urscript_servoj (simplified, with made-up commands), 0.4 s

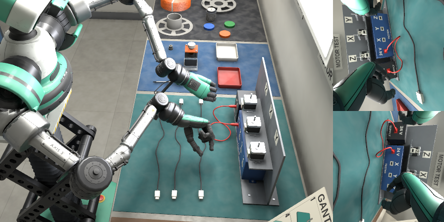R joints 60 26 -75 99 3 -83 17, 567 -87 945, 42 -64 -64, 82 57 -3, 15, tips 15 26 125, 15 68 125, 7 44 74, -10 40 66, -22 39 60. L joints 109 38 -132 106 22 -53 47, 584 185 947, 50 56 -67, -73 69 3, 14, tips 15 -26 124, 15 -68 125, 7 -43 74, -10 -40 66, -21 -39 60. Torso joints 308. Base. Camera 499 -865 1840, -6 73 -68, 100 7 0
right: servoj([1.0401, 0.4562, -1.3120, 1.7309, 0.0509, -1.4516, 0.3006])
right: rq_move(215)
right: set_thumb([0.015, 0.026, 0.125])
right: set_index([0.015, 0.068, 0.125])
right: set_middle([0.007, 0.044, 0.074])
right: set_ring([-0.010, 0.040, 0.066])
right: set_little([-0.022, 0.039, 0.060])
left: servoj([1.9014, 0.6623, -2.3060, 1.8580, 0.3905, -0.9266, 0.8195])
left: rq_move(217)
left: set_thumb([0.015, -0.026, 0.124])
left: set_index([0.015, -0.068, 0.125])
left: set_middle([0.007, -0.043, 0.074])
left: set_ring([-0.010, -0.040, 0.066])
left: set_little([-0.021, -0.039, 0.060])
set_torso([0.308])
set_base([0.000, 0.000, 0.0000])

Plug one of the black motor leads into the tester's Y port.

right: servoj([1.0133, 0.4150, -1.3017, 1.6356, -0.0419, -1.6684, 0.4471])
right: rq_move(216)
right: set_thumb([0.016, 0.025, 0.124])
right: set_index([0.015, 0.068, 0.126])
right: set_ring([-0.010, 0.040, 0.065])
right: set_little([-0.022, 0.039, 0.059])
left: servoj([1.7424, 0.6104, -2.1477, 1.8198, 0.4336, -1.2986, 0.8844])
left: rq_move(219)
left: set_middle([0.006, -0.043, 0.073])
left: set_ring([-0.010, -0.041, 0.065])
